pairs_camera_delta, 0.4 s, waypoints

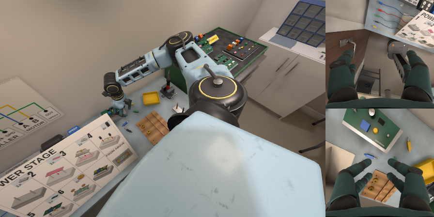R -219 11 702, -4 53 85, 33 -80 51, 34, tips 19 -25 131, 19 25 131, -19 25 131, -19 -25 131. L -516 330 49, 0 56 83, 50 -72 48, 112, tips 19 66 131, 19 -66 131, -19 -66 131, -19 66 131. Base. Head -60 56. Camera 1495, 0 -56 -83

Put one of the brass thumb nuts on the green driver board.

R: position x=+96 y=+37 z=-16 rotation rx=-0.4 ry=-19.0 rz=-32.5 grip=-1 index index_x=+0 index_y=+1 index_z=+0 middle middle_x=+0 middle_y=+0 middle_z=+0 ring ring_x=+0 ring_y=+0 ring_z=+0 | L: position x=+0 y=+0 z=+0 rotation rx=-0.1 ry=-0.1 rz=+0.1 | base forward=+0 left=+0 turn_left=+0.0
